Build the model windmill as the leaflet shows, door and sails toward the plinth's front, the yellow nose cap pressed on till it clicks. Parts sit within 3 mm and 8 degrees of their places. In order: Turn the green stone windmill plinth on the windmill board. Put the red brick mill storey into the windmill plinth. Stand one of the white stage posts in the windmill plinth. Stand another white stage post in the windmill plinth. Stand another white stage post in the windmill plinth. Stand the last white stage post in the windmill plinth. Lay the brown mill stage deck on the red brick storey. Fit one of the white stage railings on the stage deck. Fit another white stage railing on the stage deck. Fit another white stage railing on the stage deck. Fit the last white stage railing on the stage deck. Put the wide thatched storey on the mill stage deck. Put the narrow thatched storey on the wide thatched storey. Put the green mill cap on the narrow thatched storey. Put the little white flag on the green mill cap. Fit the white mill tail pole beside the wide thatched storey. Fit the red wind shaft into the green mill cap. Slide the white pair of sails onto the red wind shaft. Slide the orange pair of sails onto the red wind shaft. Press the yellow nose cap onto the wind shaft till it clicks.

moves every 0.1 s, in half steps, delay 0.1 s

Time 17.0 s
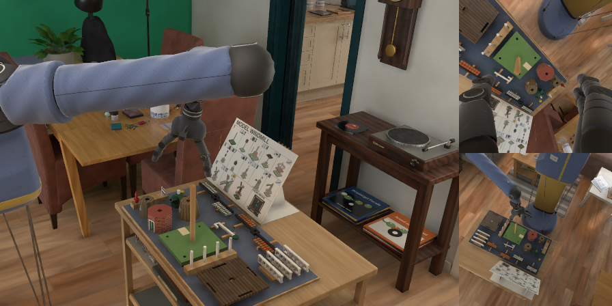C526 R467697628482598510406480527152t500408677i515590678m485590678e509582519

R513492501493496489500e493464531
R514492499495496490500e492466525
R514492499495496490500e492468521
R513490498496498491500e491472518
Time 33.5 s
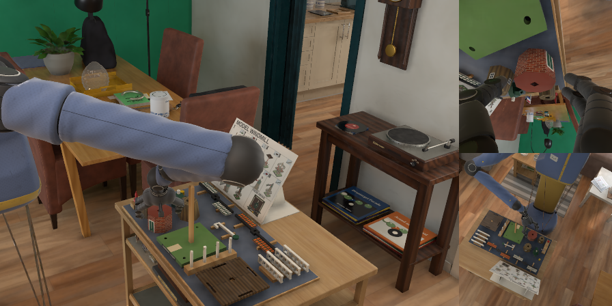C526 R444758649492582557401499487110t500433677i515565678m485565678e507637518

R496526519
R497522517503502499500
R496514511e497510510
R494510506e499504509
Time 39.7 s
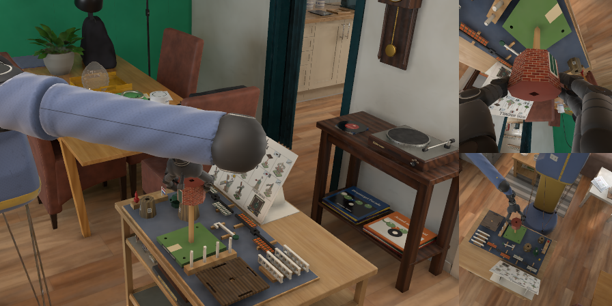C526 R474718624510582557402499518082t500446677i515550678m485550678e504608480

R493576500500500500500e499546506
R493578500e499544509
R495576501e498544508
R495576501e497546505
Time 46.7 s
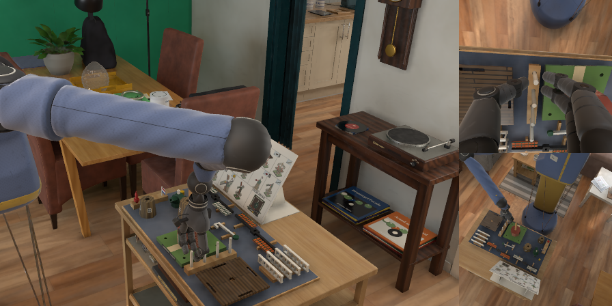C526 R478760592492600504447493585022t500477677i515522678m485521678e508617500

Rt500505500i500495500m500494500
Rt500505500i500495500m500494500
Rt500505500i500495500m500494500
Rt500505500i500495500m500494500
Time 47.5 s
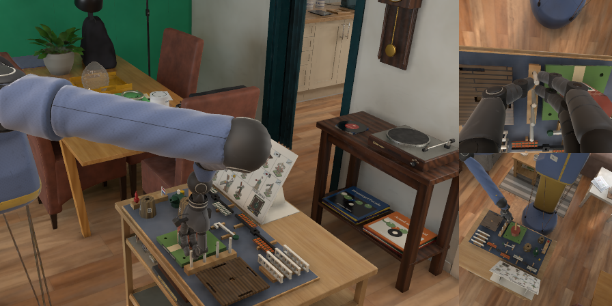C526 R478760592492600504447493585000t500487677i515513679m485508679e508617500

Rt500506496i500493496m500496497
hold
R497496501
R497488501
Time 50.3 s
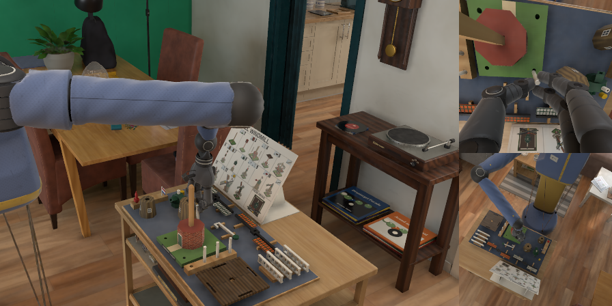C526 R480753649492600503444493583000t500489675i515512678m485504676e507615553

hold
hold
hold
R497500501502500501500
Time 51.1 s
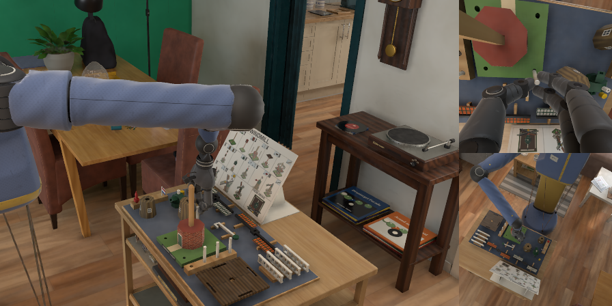C526 R480754649491599505444490582000t500489676i515512678m485504676e508617551

R496516500
R495514501
R497508501
hold
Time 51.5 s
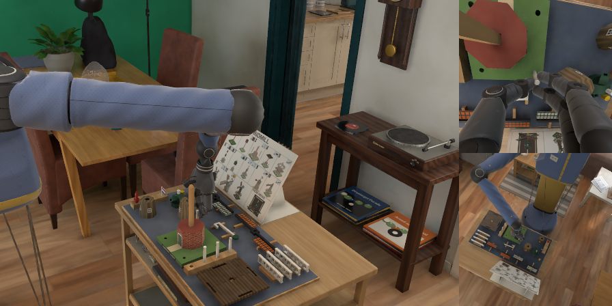C526 R480758649490599506444490582000t500489676i515512678m485504676e508620551

hold
R497498501
hold
Rt500504499i500494498m500499500
Rt500501499i500498499
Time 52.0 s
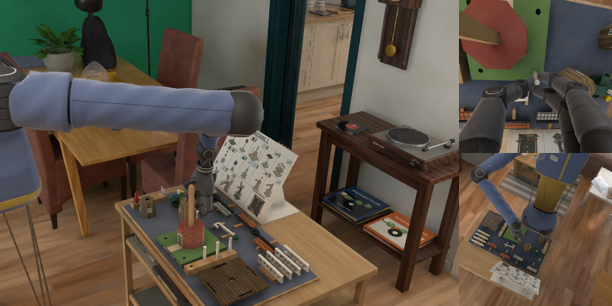C526 R480759649490599506444490582000t500489676i515512678m485504676e508620551

Rt500499500i500501500m500501500
Rt500498500i500502500m500503500
Rt500496500i500503500m500504500
Rt500495500i500504500m500505500
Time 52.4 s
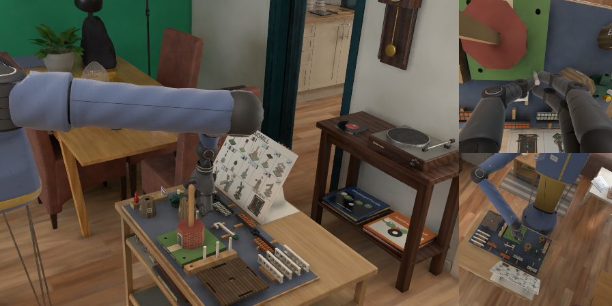C526 R480759649490599506444490582000t500487676i515514678m485505676e508620551

Rt500488500i500512500m500516501
Ri500509500m500516502
hold
Rm500507501
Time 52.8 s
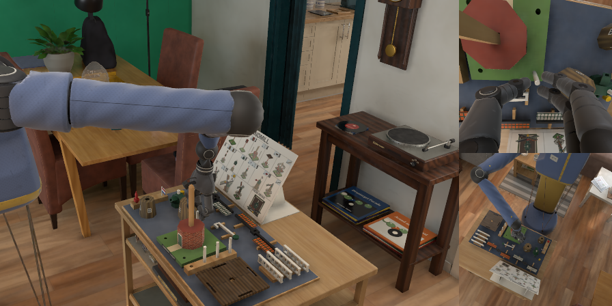C526 R480759649490599506444490582020t500477676i515522678m485517677e508620551

R497494501
R497486501
R497474501
R502454501e503474495
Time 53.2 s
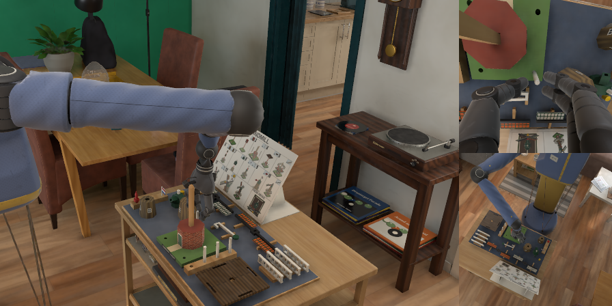C526 R480758649490599506444490582027t500474676i515524678m485524678e508620550

R509436501e504462493
R527422505e504450489
R546416505498502499500
R554422484
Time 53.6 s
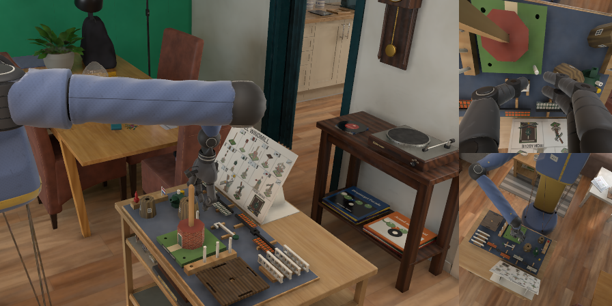C526 R483745649490599506444489582027t500474676i515524678m485524678e509611548

R550438456497502501500
R540460419e510476417
R526480392498502499500e508484397
R514494380e503492394
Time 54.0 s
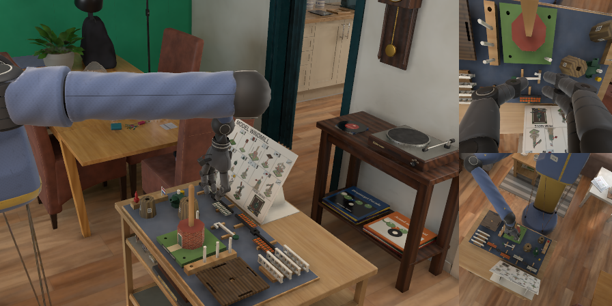C526 R494733640491599505445490583027t500474676i515524678m485524678e510603536

R501508382497502501500e501504393
R486524391e497514405
R472546399e494526417
R464558408498502499500e496532430
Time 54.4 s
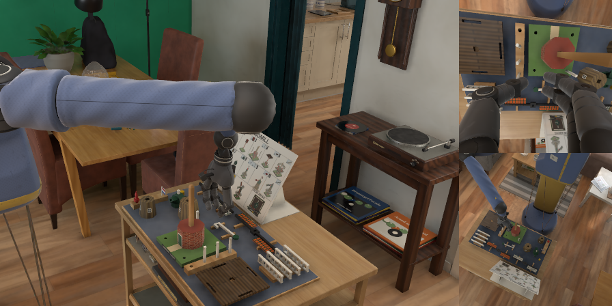C526 R496734615491599505446491584027t500474676i515524678m485524678e510602513

R467560424498502499500
R476558455
R487544483
R496522500
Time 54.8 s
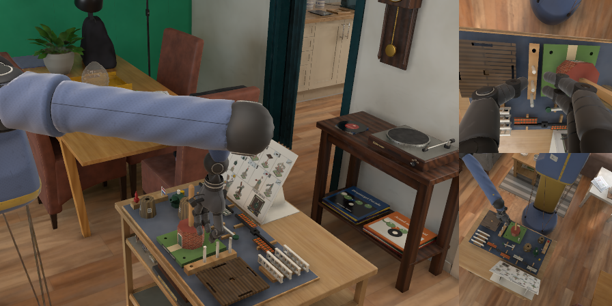C526 R490748599492600504447492585027t500474676i515524678m485524678e509609502

hold
R497496501
hold
hold
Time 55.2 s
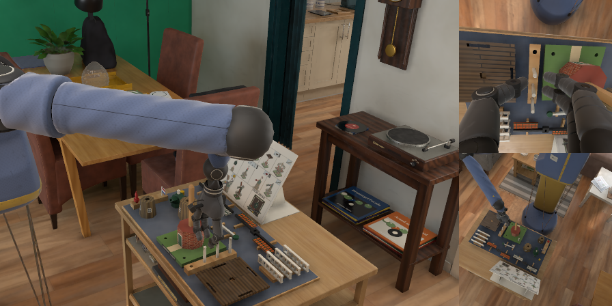C526 R489751599492600504447492585027t500474676i515524678m485524678e509611502

hold
R497510501
R496524502498500499500
R496532502
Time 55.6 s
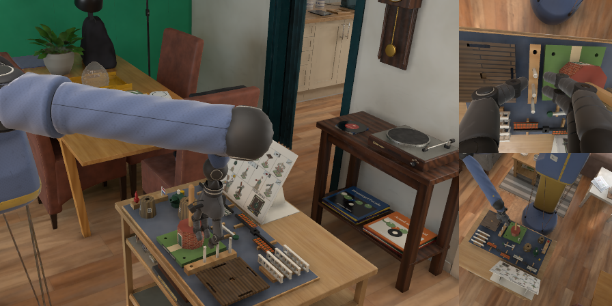C526 R489752598492600504447492585027t500474676i515524678m485524678e509612502

R496532502
R496524500501500498500
R497514498
hold
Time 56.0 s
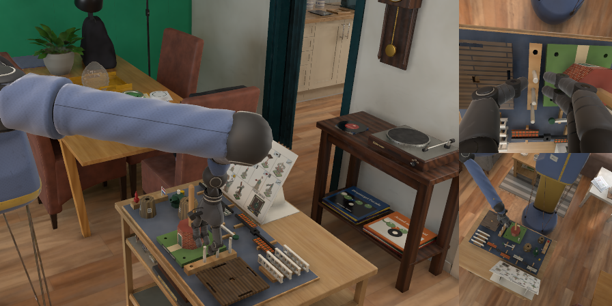C526 R489759599492600503447493585027t500474676i515524678m485524678e509616504

hold
hold
Rt500504501i500495500m500496501
hold
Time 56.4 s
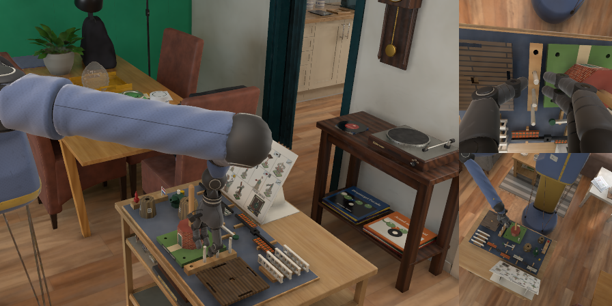C526 R489760598492600504447493585027t500474676i515524678m485524678e509617504

R497498501t500504500i500495500m500495500
Rt500506500i500495500m500494500
Rt500506500i500495500m500494500
Ri500495500m500494500
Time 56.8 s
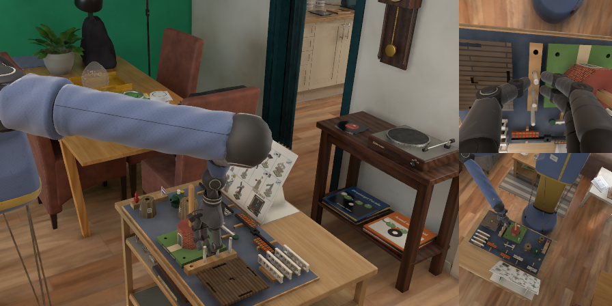C526 R489760599492600504447493585015t500480677i515518678m485518678e509617504

Rt500505500i500495500m500494500
Rt500506500i500495500m500494500
Ri500495500m500494500
Rt500506500i500494500m500494500
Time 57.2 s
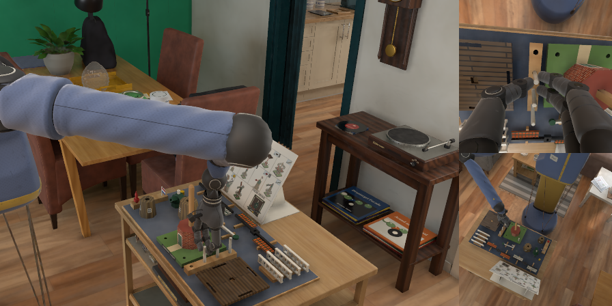C526 R489760598492600504447493585003t500487677i515513679m485512679e509617504

Rt500502499i500497499m500498499
Rt500505497i500495497m500498498
Rt500507496i500493496m500497497
hold
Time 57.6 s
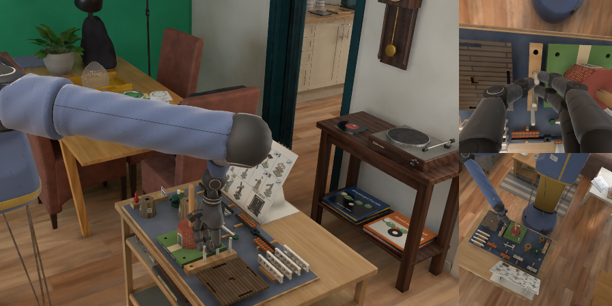C526 R489760598492600504447493585000t500488677i515513679m485507677e509617504

R497492501t500507497i500491497m500497499e501492503
R497486501
R497474501
R498458499
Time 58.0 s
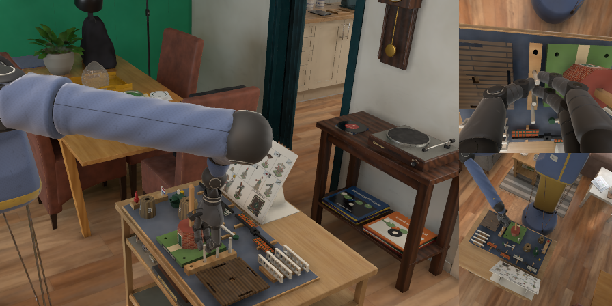C526 R489758598492600504447493585000t500489676i515513679m485505676e509615505

R501444505500502500500
R503434514500506500500
R512436535498518499500
R525446567498532499500e506478544
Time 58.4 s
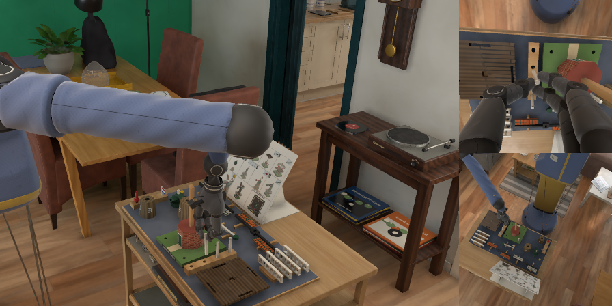C526 R490746600493600505450492586000t500489676i515512679m485505676e509610502

R533478585499540502500e508494568
R533512588500542500500
R525538567500536500500
R514544539501522498500
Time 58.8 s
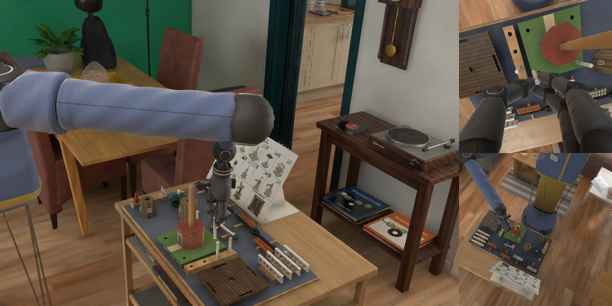C526 R497745618493600505477493597000t500489676i515512679m485505676e511609515

R504538516501510498500
R498526503
R497514501
hold
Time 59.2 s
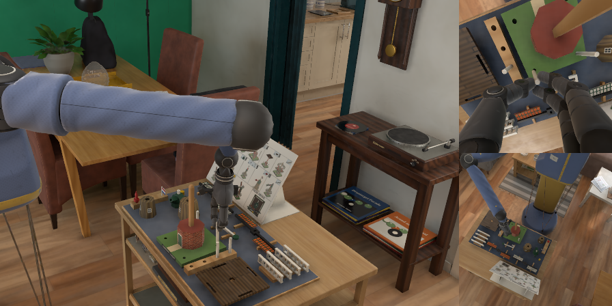C526 R499752621494600506484493599000t500489676i515512679m485505676e511615521

hold
hold
hold
R497500498502500501500
R497504498505500503500
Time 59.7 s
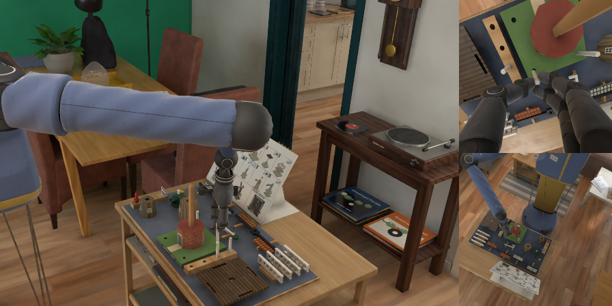C526 R499753621494600506484493598000t500489676i515512679m485505676e510616521

R499508497507500504500
R499510497505500503500
R498514499503500502500
R497516501e499512502
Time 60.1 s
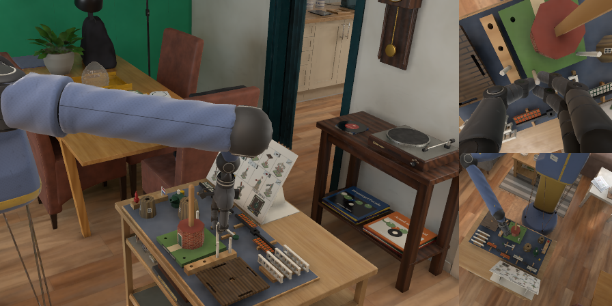C526 R499755621492599509484489598000t500489676i515512679m485505676e510618517

R496516500e500508504
R496510500
R497504501t500505498i500490496
hold
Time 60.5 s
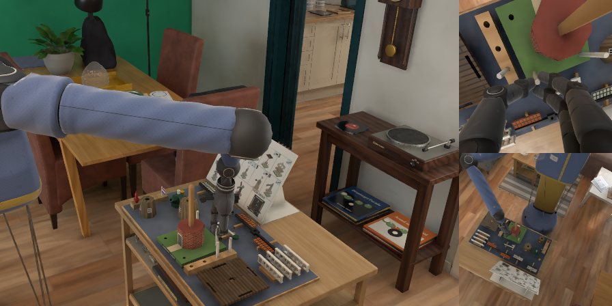C526 R499759621491599510484489598000t500489676i515512679m485505676e510619518

hold
Rt500504499i500493497
Rt500501499i500498499
Rt500499500i500501500m500501500
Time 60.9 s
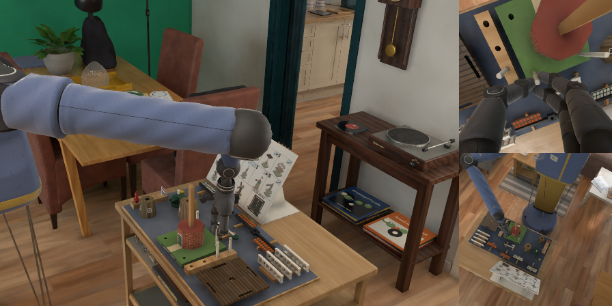C526 R499759621491599510484488598000t500489676i515512678m485505676e510619518

Rt500498500i500502500m500503500
Rt500497500i500503500m500504500
Rt500496500i500504500m500505500
Rt500488500i500511499m500515501
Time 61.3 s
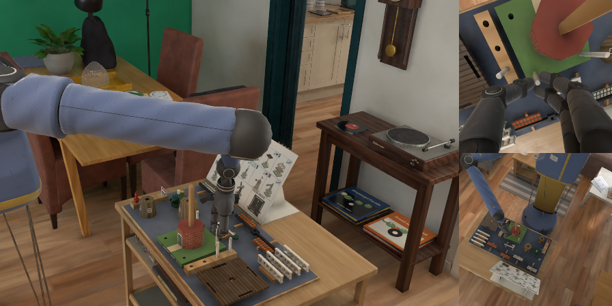C526 R499759621491599510484488598001t500487676i515515679m485507676e510619518

Rt500488500i500509500m500515502
Rm500513502
Rm500507501
R497496501i500501500
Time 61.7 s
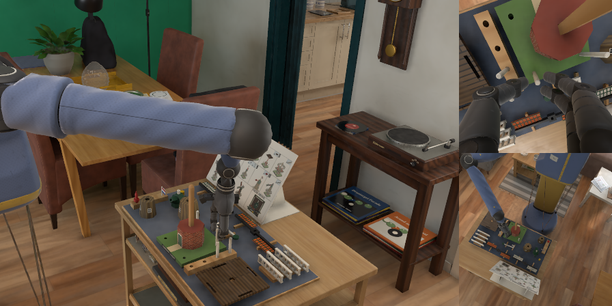C526 R499759621491599510484488598026t500475676i515524678m485522678e510619518

R497488501
R497476501
R498460496500498500500
R497448489500492500500
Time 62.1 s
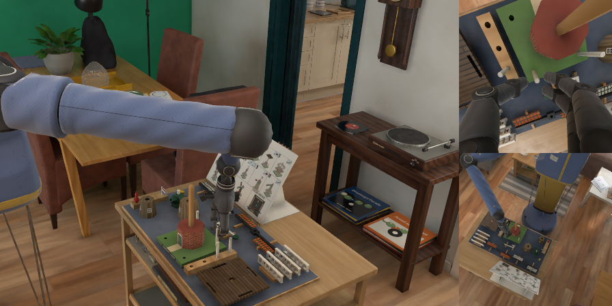C526 R499756621491599510484488598028t500474676i515525678m485524678e510618517

R498450468498478496500
R499460448496462495500e500464469
R500476434495452497500e500466469
R502494436495452497500e497478470
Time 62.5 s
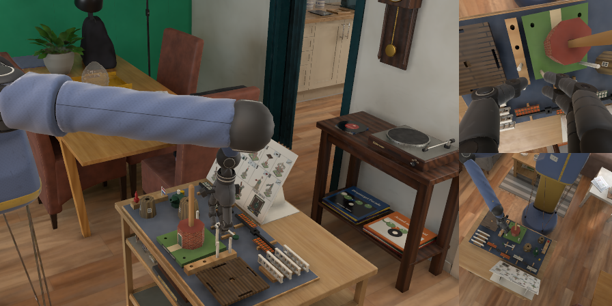C526 R500747612492599508464490593028t500474676i515525678m485524678e510611511

R501514459497470498500
R498526487498488499500
R496524500
hold
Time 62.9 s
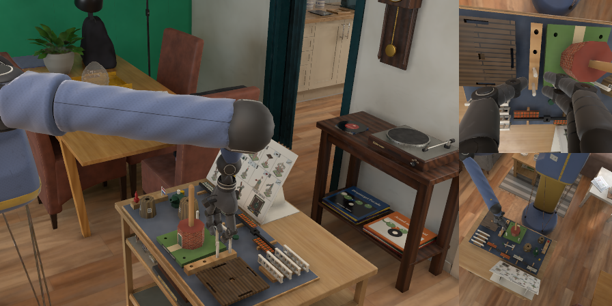C526 R500751605492600505447492584028t500474676i515525678m485524678e510610507

hold
hold
hold
hold
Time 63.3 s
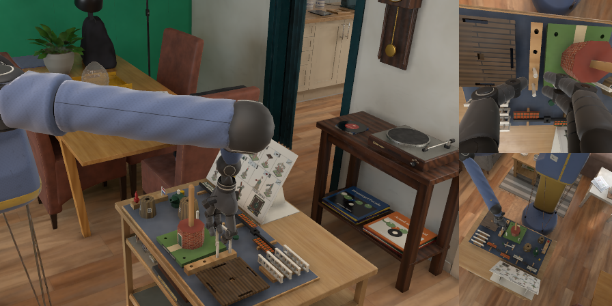C526 R500751605492600504447492585028t500474676i515525678m485524678e510610508

R497510501
R496524502
R496532502
R496530502498500499500
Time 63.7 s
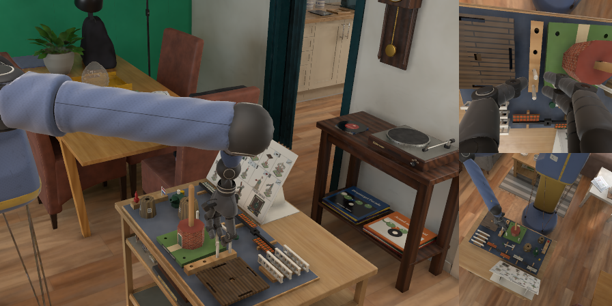C526 R500754605492600504447492585028t500474676i515525678m485524678e510612508

R496524500
R497514501500500500500
R497504501
hold
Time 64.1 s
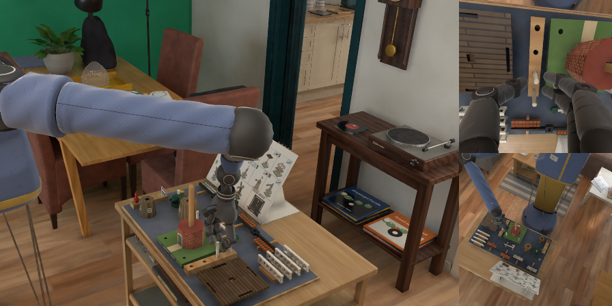C526 R500760605492600504447493585028t500474676i515525678m485524678e510616510

hold
Rt500504500i500494499m500496500
Ri500494499
Rt500504500i500495500m500496500
Rt500504500i500496500m500496500
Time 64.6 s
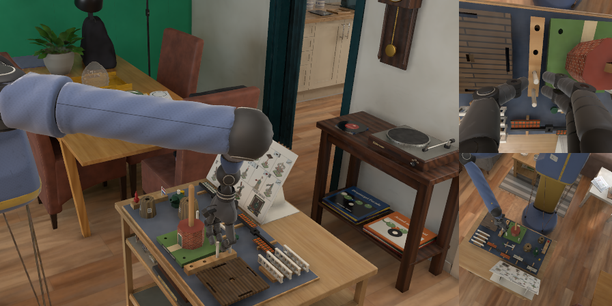C526 R500760605492600504447493585022t500477676i515521678m485522678e510616510

Rt500504500i500496500m500496500
Rt500504500i500495500m500496500
Rt500504500i500496500m500496500
Rt500504500i500496500m500496500
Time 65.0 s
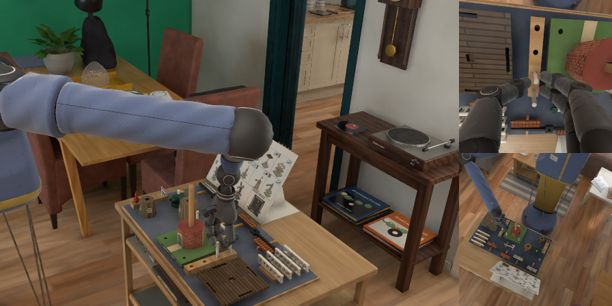C526 R500760605492600504447493585013t500481676i515516678m485517678e510616510

Rt500504500i500495500m500496500
Rt500504500m500496500
Rt500504500i500495500m500496500
Rt500499500i500501500m500496500
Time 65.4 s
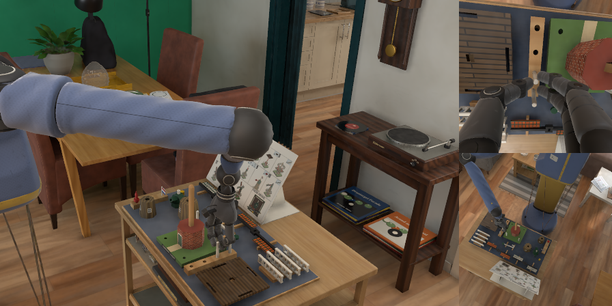C526 R500760605492600504447493585004t500485676i515512678m485513678e510616510

Rm500495500
Rt500501500i500498499m500500499
Rt500505499i500495499m500499499
Rt500508497i500492497m500498498
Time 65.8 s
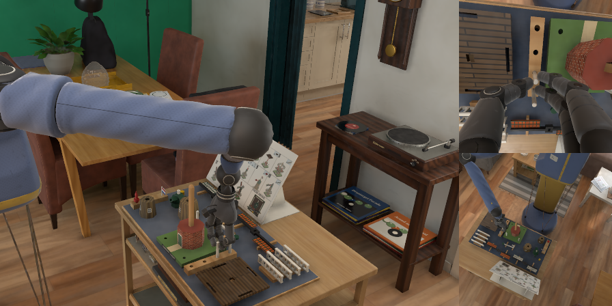C526 R500760605492600504447493585003t500485676i515513678m485508678e510616510

R497494501t500508497m500496499e501496503
R497486501i500492497e501488498
R498470499
R498454499
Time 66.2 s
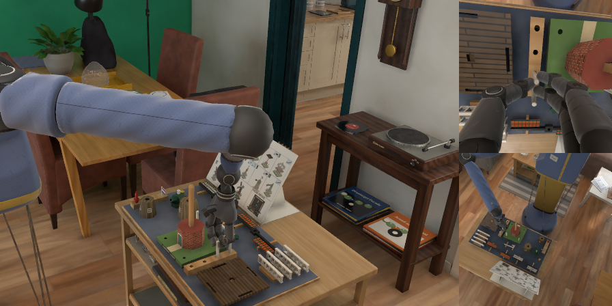C526 R500759605492600504447492585000t500488676i515511678m485506676e510614511

R488444497500502500500
R472444492500506500500
R444458485500510500500
R411480477498518499500e498496480
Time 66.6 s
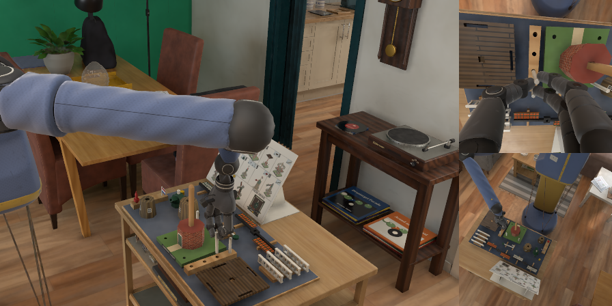C526 R497748604492600504449492586000t500488676i515512678m485505676e510609506

R393494473497522501500
R389498482499522502500
R397500501500524500500
R410500525500524500500e505518543
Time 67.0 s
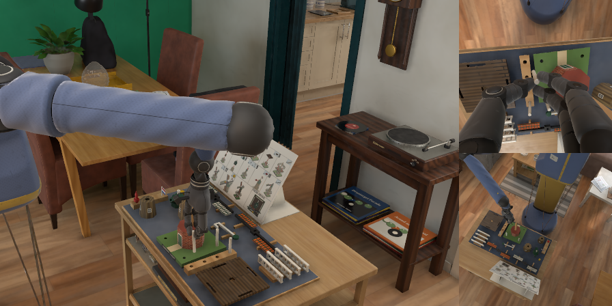C526 R477746600493600505462493592000t500488676i515512678m485505676e509611504

R428500554499522502500e507514570
R440500580499522502500e505518592
R448500597500522500500e503516604
R456500604500522500500e497516610
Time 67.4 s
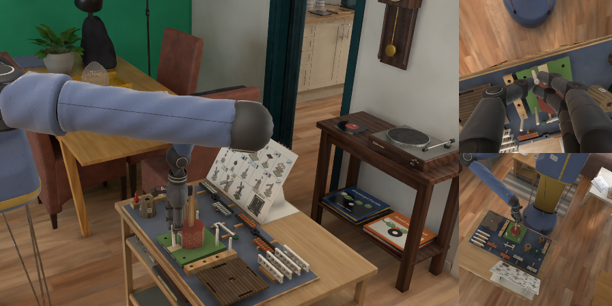C526 R461746610494600505479493597000t500488676i515512678m485505676e511614519

R466506587502518501500e493518585
R478520557502512501500
R488526528
R495522509501502498500
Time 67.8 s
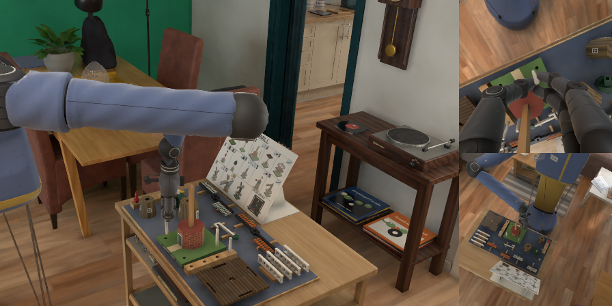C526 R454749628494600506492494599000t500488676i515512678m485505676e509618539

R497514501
hold
hold
hold
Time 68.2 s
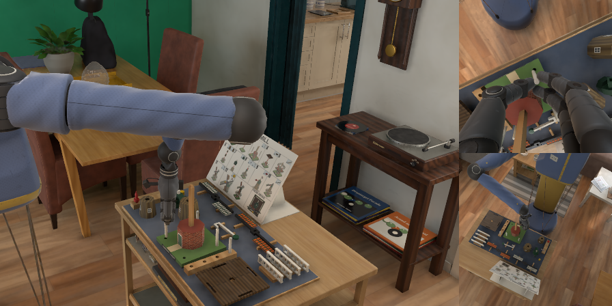C526 R453753629494600506493494600000t500488676i515512678m485505676e509621541

hold
R497498501502500501500
R498500499503500502500
R498502499505500503500
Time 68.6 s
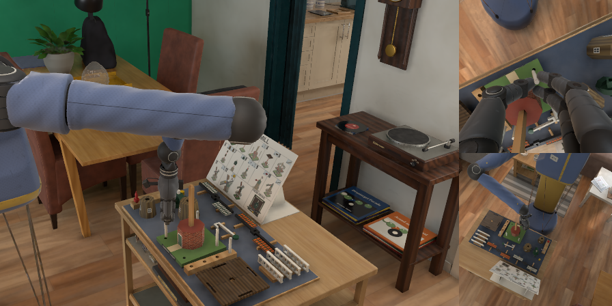C526 R453753630494600507493493600000t500488676i515512678m485505676e509621541

R497502498505500503500
R497500498505500503500
R497500501t500505498i500491496
hold
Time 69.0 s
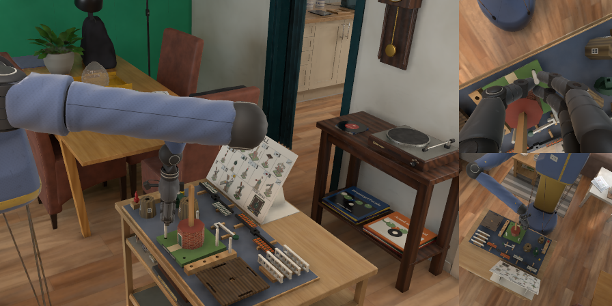C526 R453753629492599510493489599000t500488676i515512678m485505676e509622536

hold
hold
hold
hold
